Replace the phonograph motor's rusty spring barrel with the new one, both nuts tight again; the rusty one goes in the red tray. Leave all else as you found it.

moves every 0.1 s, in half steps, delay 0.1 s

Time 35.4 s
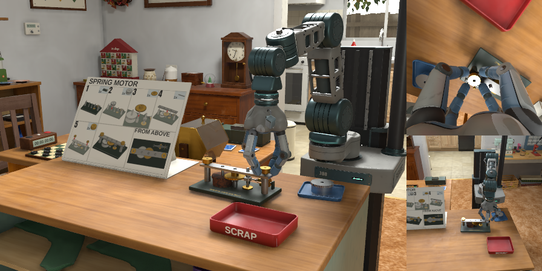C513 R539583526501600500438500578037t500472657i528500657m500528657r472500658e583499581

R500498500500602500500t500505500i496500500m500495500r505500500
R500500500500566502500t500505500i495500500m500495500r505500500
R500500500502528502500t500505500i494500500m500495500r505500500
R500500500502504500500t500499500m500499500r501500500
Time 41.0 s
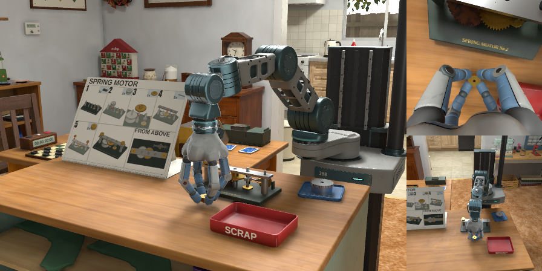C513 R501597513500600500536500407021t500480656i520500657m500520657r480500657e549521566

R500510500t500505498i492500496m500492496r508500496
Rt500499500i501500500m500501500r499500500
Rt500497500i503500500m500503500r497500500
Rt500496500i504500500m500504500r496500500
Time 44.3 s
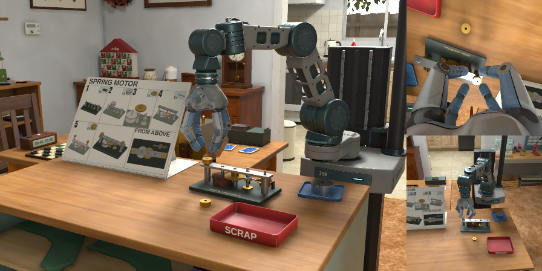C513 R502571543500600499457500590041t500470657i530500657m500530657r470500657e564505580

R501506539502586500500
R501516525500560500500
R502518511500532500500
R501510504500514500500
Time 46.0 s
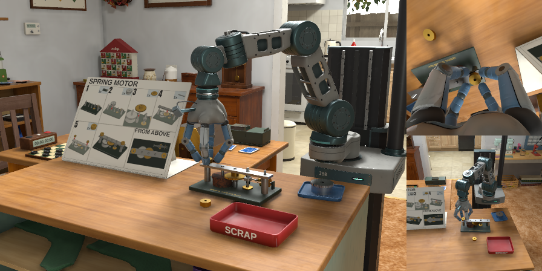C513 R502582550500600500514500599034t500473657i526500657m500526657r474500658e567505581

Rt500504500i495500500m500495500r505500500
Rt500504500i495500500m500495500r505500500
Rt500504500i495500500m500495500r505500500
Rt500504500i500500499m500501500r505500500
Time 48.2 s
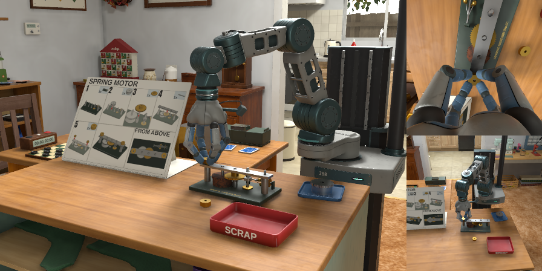C513 R502583551500600500413500451019t500481656i519500657m500519657r481500657e563503587

R500498500500388500500
R500498500500388500500
R500498500500390500500
R500498500500390500500
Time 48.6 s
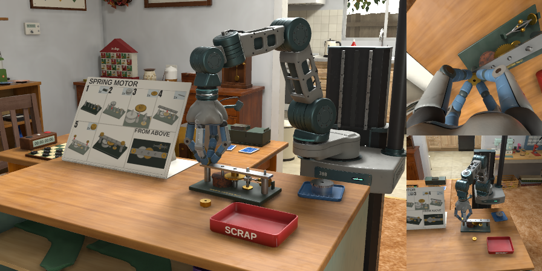C513 R502583551500600500475500403019t500481656i519500657m500520657r481500657e561502590

R500498500500390500500
R500498500500388500500
R500498500500388500500
R500498500500390502500
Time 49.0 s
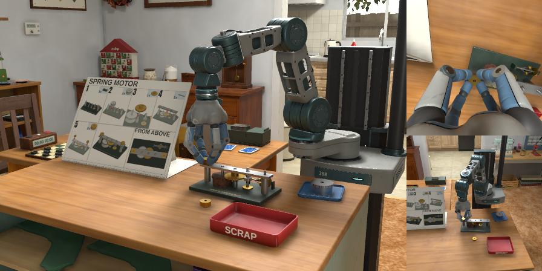C513 R502583551500600500553499415019t500481656i519500657m500520657r481500657e559502592

R502498500500390502500
R502498500500390500500
R500498500500390500500t500510495i483500491m500483491r517500491
R500498500500390500500t500501500i501500500m500501500r501500500
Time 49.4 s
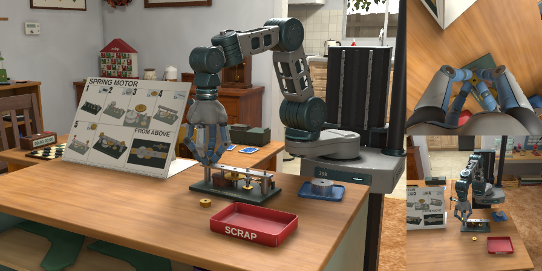C513 R502583551500600500598500479019t500481656i519500657m500519657r481500657e557502595

R500498500500414502500t500498500i502500500m500502500r498500500
R502500500500456502500t500496500i504500500m500504500r496500500
R502500502t500493500i506500500m500506500r493500500
Rt500493501i506500500r493500500
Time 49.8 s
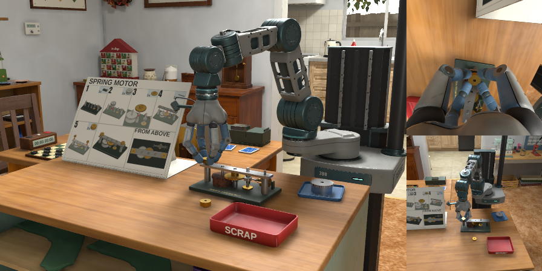C513 R502583551500600500593500537025t500478657i522500657m500522657r478500658e556502597

Rt500496501i504500500r495500500
R500500500500508500500r498500500
R500500500500546500500
R500500500500588500500
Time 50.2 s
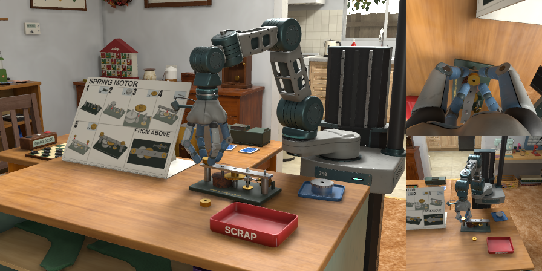C513 R502583551500600500593500536037t500472658i528500657m500528657r472500658e556502597

R500500498500610500500
R500500498500614498500
R500500500500614498500
R500500500500614500500
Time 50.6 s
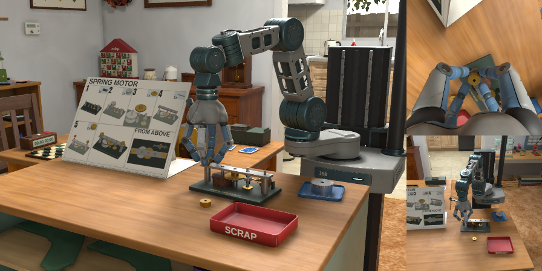C513 R502583551500600500594500465037t500472658i528500657m500528658r472500658e558502595

R500500500500614500500
R500500500500614500500
R500500500500616500500
R500500500500616500500
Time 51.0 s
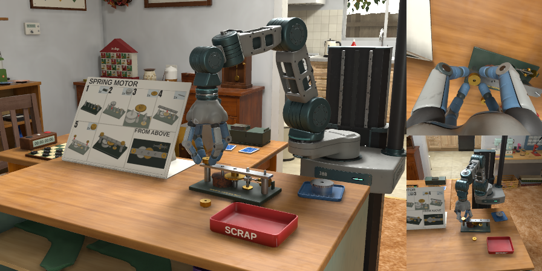C513 R502583551500600500538500407037t500472658i528500657m500528658r472500658e560502592

R500500500500614500500
R500500500500614500500
R500500500500614500500
R500500500500614500500
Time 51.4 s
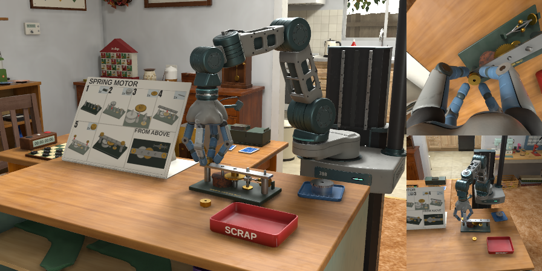C513 R502583551500600500456500410037t500472658i528500657m500528658r472500658e562502589

R500500500500614500500
R500500500500614500500
R500498500500614500500
R500500500500614500500
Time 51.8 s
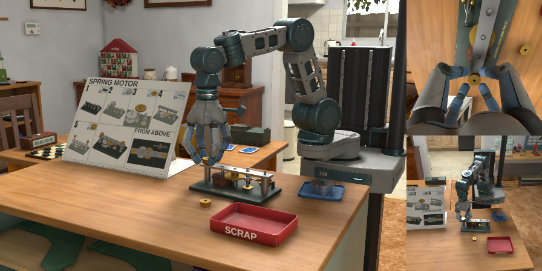C513 R502583551500600500404500472037t500472658i528500657m500528658r472500658e563503587

R500500500500614500500
R500500500500614500500
R500500500500614500500
R500500500500614500500
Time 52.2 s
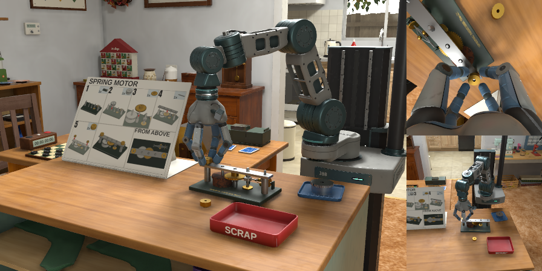C513 R502583551500600501415500552037t500472658i528500657m500528658r472500658e564503584

R500500500500614502500
R500500500500614502500
R500500500500614500500
R500500500500614500500t500505500i495500500m500495500r506500500
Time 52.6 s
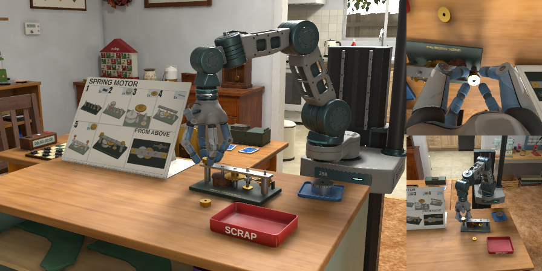C513 R502583551500600500481500598037t500472658i528500657m500528658r472500658e566504582

R500500500500614500500
R502500498500604500500t500505500i495500500m500495500r506500500
R500498500500568500500t500505500i495500500m500495500r506500500
R500498500500520500500t500505500i495500500m500495500r506500500
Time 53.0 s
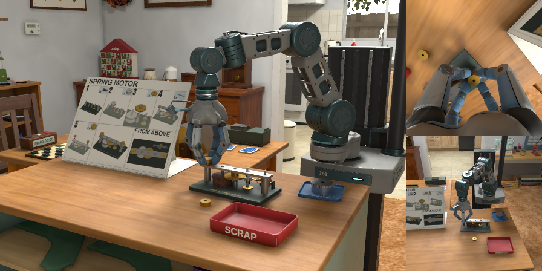C513 R502583551501600500558500581027t500477658i524500657m500523658r477500658e566505581

R500500500500460500500t500501500i495500500m500499500r501500500
R500500500500412500500t500504498i494500497m500493497r508500496
R500500500500390500500t500509495i487500493m500486493r514500492
R500500500500384500500t500513493i482500490m500481490r520500489
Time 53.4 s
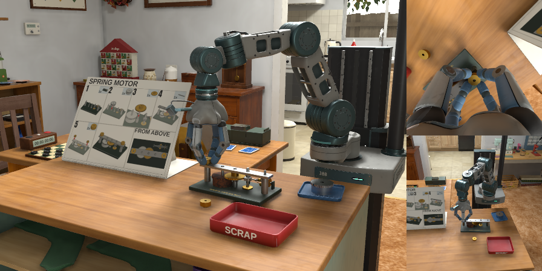C513 R502583551501600500541500591023t500479658i521500658m500521658r479500658e566505581

R500498500500384500500t500511494
R500498502500386500500m500483491
R500498500498386500500
R500498500498384500500
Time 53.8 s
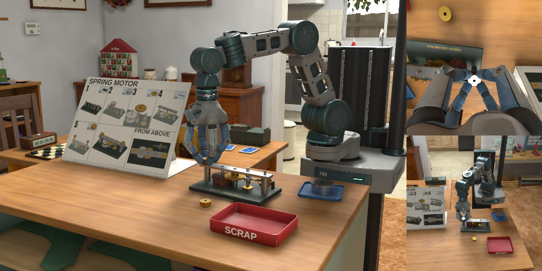C513 R502583551500600501460499592020t500480657i520500657m500520657r480500657e565504583

R500498500500384500500
R500498500500386500500
R500498500500386500500
R500498500500386500500
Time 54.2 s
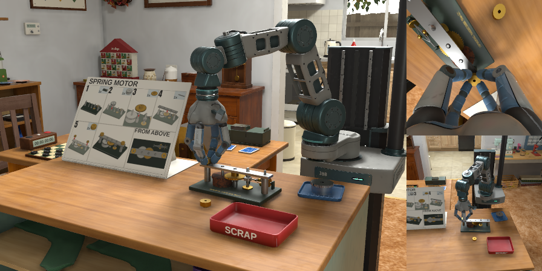C513 R502583551500600500405500532020t500480657i520500657m500520657r480500657e564503585

R500498500500386500500
R500498500500386500500
R500498500500384500500
R500498500500384500500
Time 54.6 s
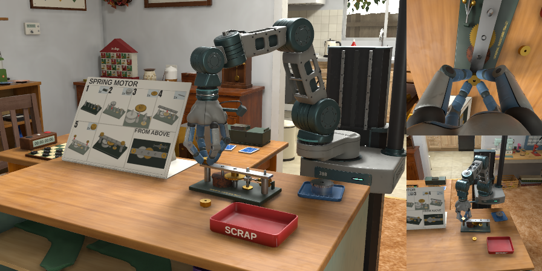C513 R502583551500600500413500452020t500480657i520500657m500520657r481500657e563502587

R500498500500386498500
R500498500500386500500
R500498500500386500500
R500498500500386500500
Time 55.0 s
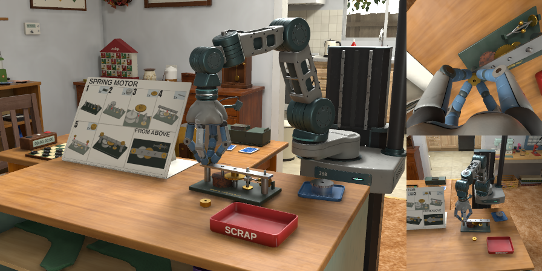C513 R502583551500600500478500403020t500480657i520500657m500520657r481500657e561502590

R500498500500386500500
R500498500500386500500
R500498500500384500500
R500498500500384500500
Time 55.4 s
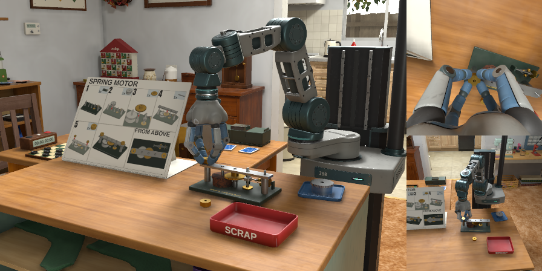C513 R502583551500600500557500418020t500480657i520500657m500520657r481500657e559502593

R500498500500386502500
R500498500500386502500t500508497i487500494m500487494r514500494
R500498500500386500500t500503499i496500498m500496498r505500498
R500498500500394500500t500499500i501500500m500501500r499500500
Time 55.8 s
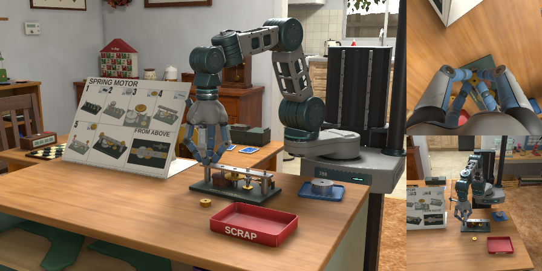C513 R502583551500600500599500487020t500480657i520500657m500520657r480500657e557502596

R500498500500432500500t500497500i503500500m500503500r497500500
R500498500500474500500t500495500i505500500m500505500r495500500
Rt500493500i507500500m500506500r493500500
R500500502500500500500t500495500i505500500
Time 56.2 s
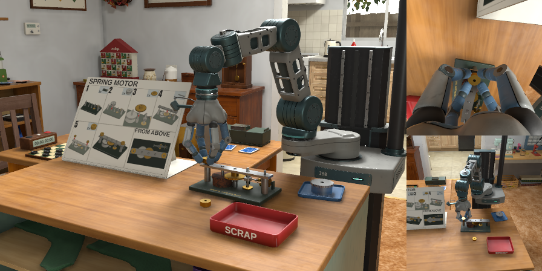C513 R502582551500600500593500538027t500477657i523500657m500523657r477500658e555503597

Rr497500500
hold
R502500500500526500500
R502500500500570500500
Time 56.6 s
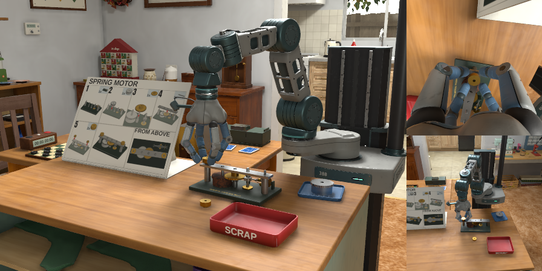C513 R502582551500600500593500538037t500472657i528500657m500528657r472500658e555503597

R500500498500602500500
R498500498500612500500
R500500500500614500500
R500500500500614500500
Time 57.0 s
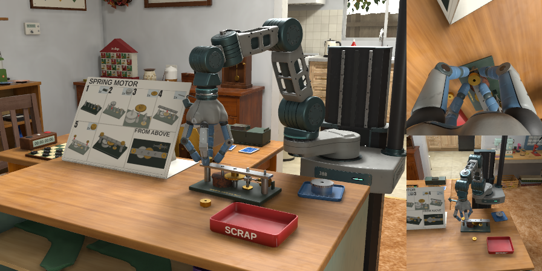C513 R502582551500600500597500475037t500472657i528500657m500528657r472500658e557502595

R500500500500614500500
R500500500500614500500
R500500500500616500500
R500500500500616500500
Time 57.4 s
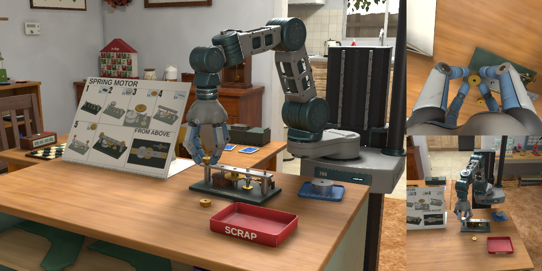C513 R502582551500600500547500412037t500472657i528500657m500528657r472500658e559502593

R500500500500614500500
R500500500500614500500
R500500500500614498500
R500500500500614498500
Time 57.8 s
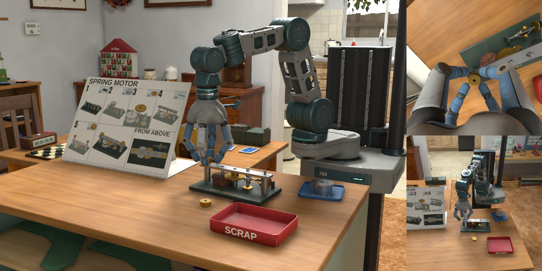C513 R502582551499600500466500406037t500472657i528500657m500528657r472500658e561502590

R500500500500614500500
R500500500500614500500
R500500500500614500500
R500500500500614500500
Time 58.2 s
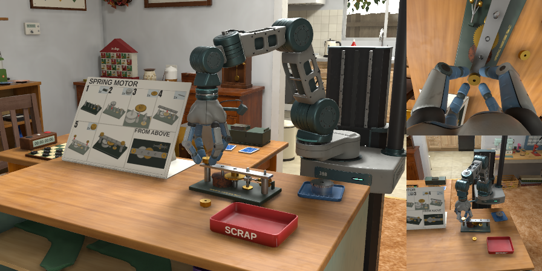C513 R502583551500600500407500462037t500472657i528500657m500528657r472500658e563503587

R502500500500614500500
R500500500500614500500
R500500500500614500500
R500500500500614500500
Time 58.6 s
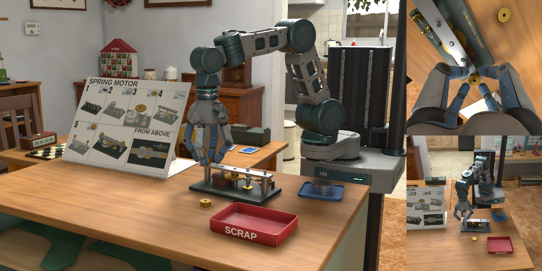C513 R502583551500600500410500543037t500472657i528500657m500528657r472500658e564503585

R500500500500614500500
R500500500500614500500
R500500500500614500500
R500500500502614500500
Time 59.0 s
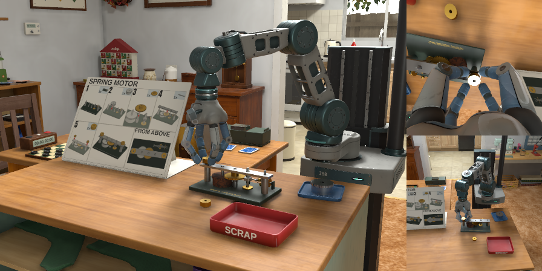C513 R502583551501600500471500596037t500472657i528500657m500528657r472500658e565504583

R500500500502614500500t500504501i495500500m500495500r506500500
R500500498500612502500
R500500500500588502500t500505500i495500500m500495500r506500500
R500500502500546500500t500506500i495500500m500495500r506500500
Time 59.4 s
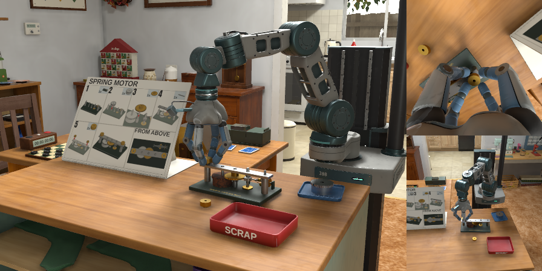C513 R502583551500600500551500586031t500475658i525500657m500525658r476500658e566505581

R500500500500490500500t500506500i495500500m500495500r506500500
R500500500500434500500t500501500i495500500m500495500r501500499
R500500500500398500500t500504497i494500497m500493497r508500496
R500500500500386500500t500508495i487500493m500487493r515500492
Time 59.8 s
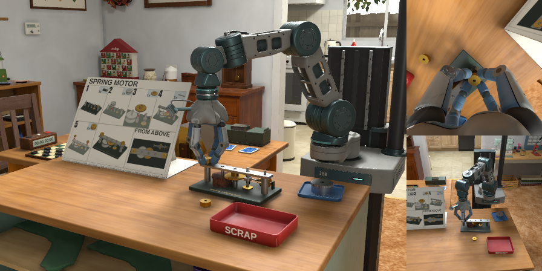C513 R502583551500600500550500586023t500479658i521500658m500521658r479500659e566505581

R500500500500384500500t500512494i482500490m500482490r520500490
R500498500500384500500i483500491
R500498500500384500500m500484491
R500498500500386500500
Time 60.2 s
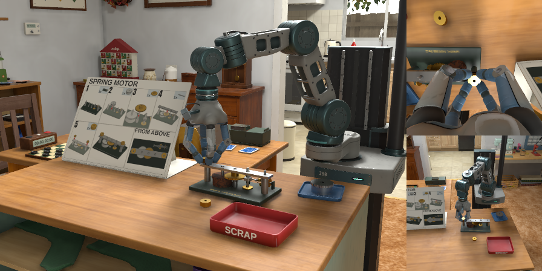C513 R502583551500600500470500595020t500480657i520500657m500520657r480500657e565504583

R500498500500386500500
R500498500500386500500
R500498500500386500500
R500498500500384500500
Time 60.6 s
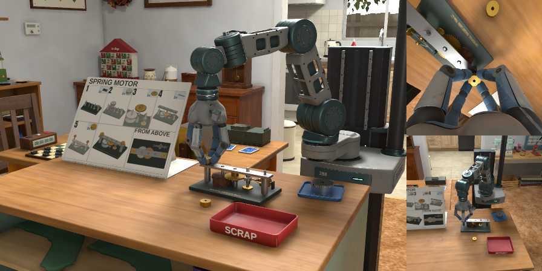C513 R502583551500600500409500542020t500480657i520500657m500520657r481500657e564503585

R500498500500384500500
R500498500500386500500
R500498500500386500500
R500498500500386500500
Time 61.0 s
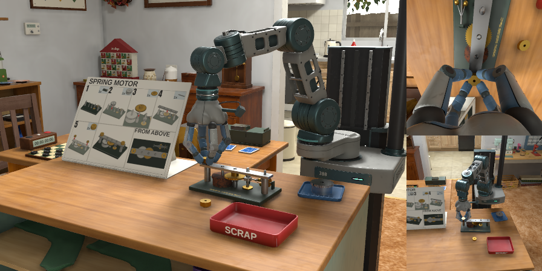C513 R502583551499600500408499461020t500480657i520500657m500520657r481500657e563502587

R500498500500386500500
R500498500500386500500
R500498500500384500500
R500498500502384500500
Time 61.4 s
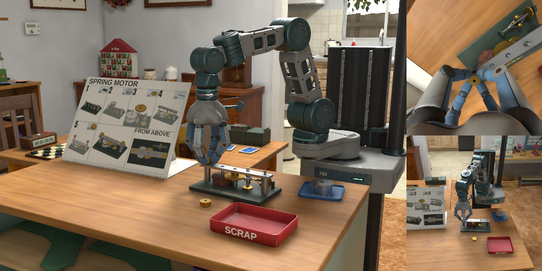C513 R502583551500600500467499406020t500480657i520500657m500520657r481500657e561502590

R500498500502386500500
R500498500500386500500
R500498500500386500500
R500498500500386500500
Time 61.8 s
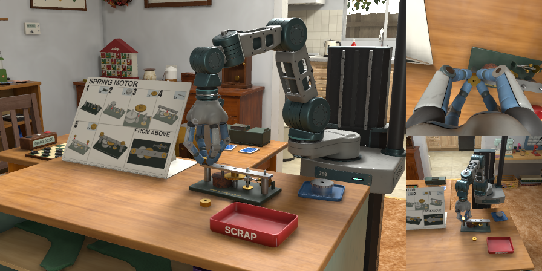C513 R502583551500600500548500412020t500480657i520500657m500520657r481500657e559502593

R500498500500386500500
R500498502500386500500
R500498502500386500500t500505498i491500496m500492496r509500496
R500498500500386500500t500499500i501500500m500499500r501500500
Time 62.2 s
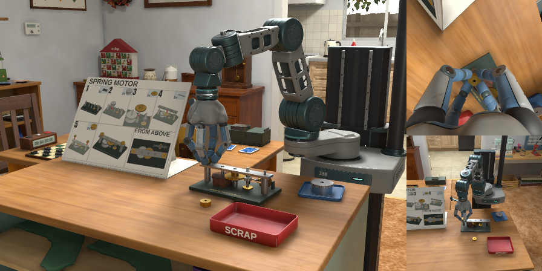C513 R502583551500600500597500477020t500480657i520500657m500520657r481500657e557502595

R500498500500410500500t500498500i502500500m500502500r498500500
R500498500500454500500t500496500i504500500m500504500r496500500
Rt500494500i506500500m500506500r493500500
Rm500506500r493500499
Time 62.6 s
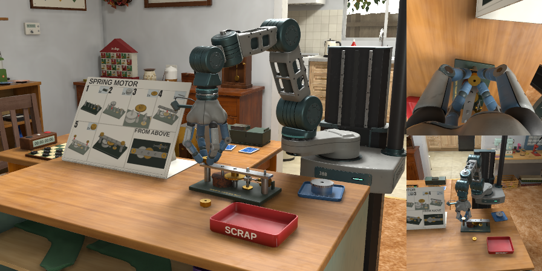C513 R502582551500600500593500537026t500478657i523500657m500522657r478500658e555503597

Rm500504500r496500499
R500500500500508500500r498500500
R500500500500546500500
R502500500500588500500
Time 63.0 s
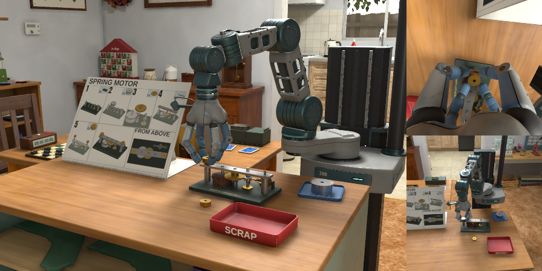C513 R502582551500600500593500536036t500473657i528500657m500528657r472500657e555503597

R502500500500610500500
R500500500500614500500
R498500500500614500500
R500500500500614500500
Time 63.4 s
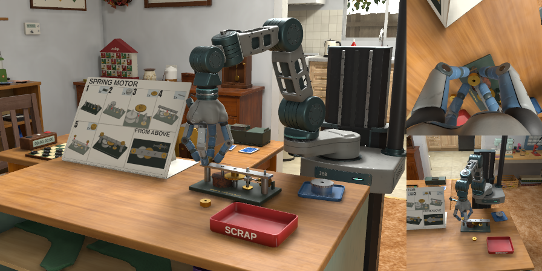C513 R502582551500600500594500465036t500473657i528500657m500528657r471500658e557502595

R500500500500616500500
R500500500500616500500
R500500500500614500500
R500500500500614500500
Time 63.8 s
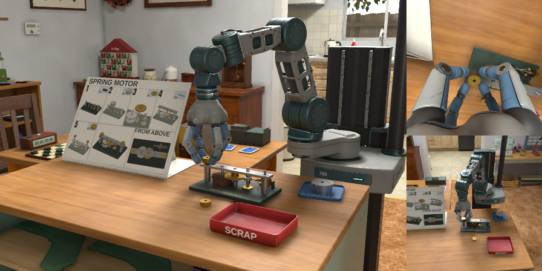C513 R502583551500600500537500407036t500473657i528500657m500528657r471500658e559502593

R500500500500614500500
R500500500500614500500
R500500500500614500500
R500500500500614500500
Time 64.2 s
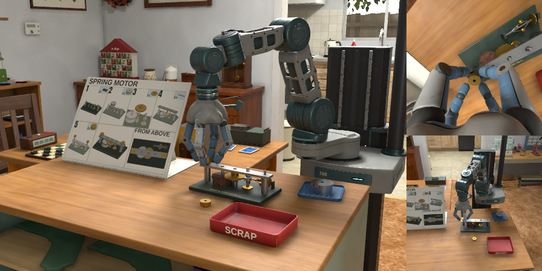C513 R502583551500600500456500410036t500473657i528500657m500528657r471500658e561502590

R500500500500614500500
R500500500500614500500
R500498500500614500500
R500500500500614500500
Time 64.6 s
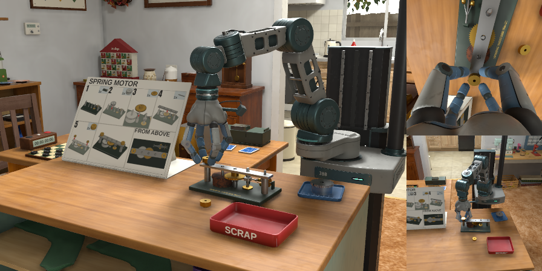C513 R502583551500600500404500472036t500473657i528500657m500528657r471500658e563503587

R500500500500614500500
R500500500500614500500
R500500500500614500500
R502500500500614502500
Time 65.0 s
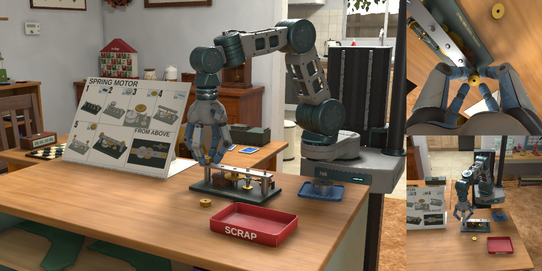C513 R502583551500600500415500552036t500473657i528500657m500528657r471500658e564503585

R500500500500614502500
R500498500500614500500t500504500i495500500m500496500r506500500
R500500500500614500500
R500500500500604500500t500504500i495500500m500495500r506500500
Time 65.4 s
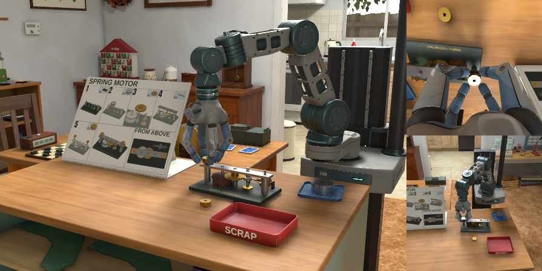C513 R502582551500600500481500598035t500473657i527500657m500527657r472500658e565504583

R500500500500568500500t500504500i495500500m500495500r506500500
R500500500500520500500t500504500i495500500m500495500r506500500
R500500500500460500500t500504500i495500500m500495500r501500500
R500500500500412500500t500501500i498500499m500499500r503500499
